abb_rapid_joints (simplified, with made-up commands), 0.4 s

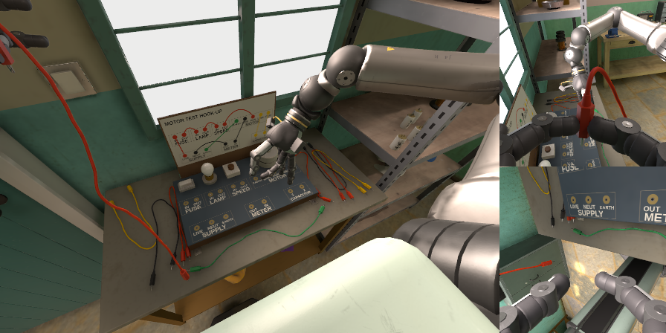R joints 124 70 -122 122 -53 40 -116, 415 -191 258, -14 65 -75, -6 -76 -65, 22, tips 0 -21 145, 23 102 129, 0 19 147, -23 102 129. L joints 85 58 -41 102 -62 56 160, 467 126 577, -12 -96 -25, -98 16 -14, 5, tips 0 13 129, 23 -78 145, 0 -10 131, -23 -78 145. Torso joints 760. Base. Head -24 49. Camera 126 -32 663, 60 -27 -76, -41 -91 0
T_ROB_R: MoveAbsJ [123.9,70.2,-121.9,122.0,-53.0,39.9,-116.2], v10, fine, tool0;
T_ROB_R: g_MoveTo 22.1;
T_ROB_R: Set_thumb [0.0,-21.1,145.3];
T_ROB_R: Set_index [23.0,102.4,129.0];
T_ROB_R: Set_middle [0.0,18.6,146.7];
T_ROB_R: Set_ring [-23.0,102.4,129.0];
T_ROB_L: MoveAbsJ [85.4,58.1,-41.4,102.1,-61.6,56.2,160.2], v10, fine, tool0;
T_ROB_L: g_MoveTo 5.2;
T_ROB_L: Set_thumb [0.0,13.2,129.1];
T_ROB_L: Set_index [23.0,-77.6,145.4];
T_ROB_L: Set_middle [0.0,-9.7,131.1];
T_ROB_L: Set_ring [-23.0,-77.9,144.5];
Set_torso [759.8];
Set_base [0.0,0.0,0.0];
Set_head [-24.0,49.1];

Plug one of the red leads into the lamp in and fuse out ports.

T_ROB_R: g_MoveTo 22.2;
T_ROB_R: Set_thumb [0.0,-21.2,145.3];
T_ROB_R: Set_index [23.0,102.0,129.4];
T_ROB_R: Set_middle [0.0,19.0,146.8];
T_ROB_R: Set_ring [-23.0,102.0,129.4];
T_ROB_L: MoveAbsJ [84.2,57.8,-40.2,102.1,-60.7,56.4,162.0], v20, fine, tool0;
T_ROB_L: g_MoveTo 0.0;
T_ROB_L: Set_thumb [0.0,-1.9,120.4];
T_ROB_L: Set_index [23.0,-77.5,145.4];
T_ROB_L: Set_middle [0.0,17.0,107.2];
T_ROB_L: Set_ring [-23.0,-78.1,144.4];
Set_base [0.0,0.2,0.0];
